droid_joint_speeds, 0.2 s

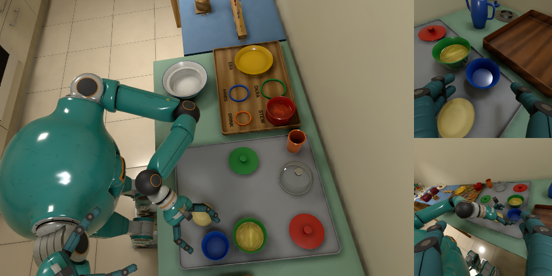R joints 41 81 84 144 -46 97 -31, 244 -251 1125, 65 58 -50, 49 -82 -30, 126, tips 0 -75 146, 12 74 147, -12 74 147. L joints 102 15 -61 114 -145 92 -26, 421 -210 885, 51 -50 -70, -69 -72 1, 98, tips 0 58 146, 12 -57 146, -12 -57 146. Torso joints 354. Base. Camera 516 -348 1761, -6 46 -88, 99 -6 -10

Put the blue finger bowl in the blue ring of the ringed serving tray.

[0.00, 0.00, 0.00, 0.00, 0.00, 0.01, 0.00, 0.00, 0.000, 0.000, 0.000, 0.000, 0.000, 0.000, 0.000, 0.000, 0.000, -0.01, -0.02, -0.02, -0.06, -0.03, -0.05, -0.02, 0.22, 0.000, 0.000, 0.000, 0.000, 0.000, 0.000, 0.000, 0.000, 0.000, 0.000, 0.000, 0.000, 0.00]
